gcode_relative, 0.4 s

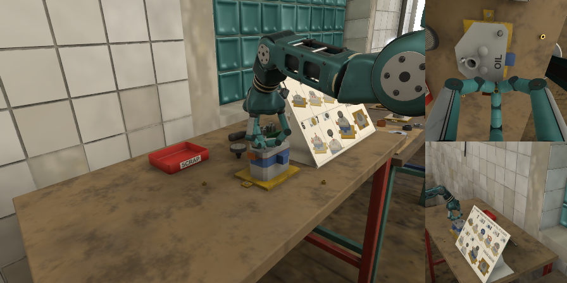R 543 -81 102, 0 -1 -100, -94 34 0, 5, tips 0 -11 136, 10 6 136, -8 5 136. Base. Camera 101 353 346, 79 -51 -34, -56 -83 -8

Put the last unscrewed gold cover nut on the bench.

G91 G1 X-18.8 Y24.8 Z7.2 A0.0 B-0.1 C1.4 S0.0
